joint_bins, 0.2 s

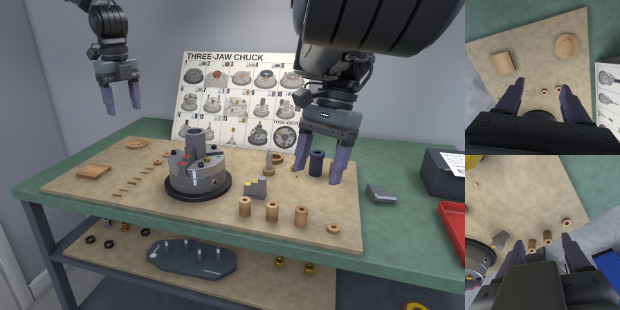R joints -22 -4 -10 101 40 -92 -5, 226 -182 105, -23 12 -97, -44 -90 -1, 66. L joints 18 56 -50 101 -68 -37 0, 330 330 159, 0 0 -100, 91 -40 0, 62. Torso joints 786. Base. Camera -302 -206 382, 85 31 -43, 34 -94 -2

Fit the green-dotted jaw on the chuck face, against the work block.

147 119 168 108 123 117 117 180 128 128 128 128 128 128 128 168 128 128 128 128
